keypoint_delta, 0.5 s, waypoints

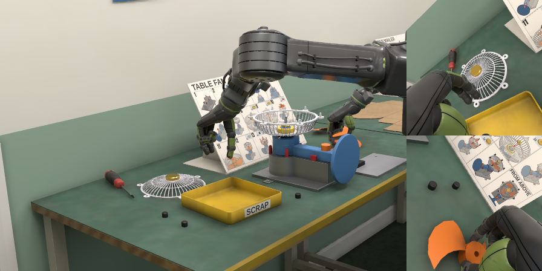R 433 531 1888, 0 100 0, -97 0 22, 16, tips 15 25 124, 16 67 126, 6 45 63, -10 43 56, -22 42 51. L 21 421 1457, 0 100 1, 73 0 -68, 54, tips 15 -12 124, 24 -81 125, 6 -81 125, -10 -41 66, -21 -39 59. Base. Camera 557, -1 25 97, 100 5 0

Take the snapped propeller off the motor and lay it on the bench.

R499498500506500498497501502t500496500i501503500r500500500l500500500 L499501500504500497496500502t500501500i500499500m500500500r500500500l500500500 B500500500
